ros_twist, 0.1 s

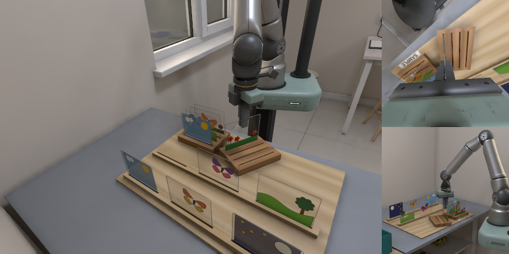R 429 -66 121, 0 0 -100, 77 64 0, 2. Base. Camera 1019 -27 493, -79 -29 -54, -29 95 -9

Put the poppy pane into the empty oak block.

twist: {linear: {x: -0.001, y: -0.005, z: -0.023}, angular: {x: 0.00, y: 0.00, z: 0.00}}
gripper: {position: 0.000}
cmd_vel: {linear: {x: 0.000, y: 0.000}, angular: {z: 0.00}}
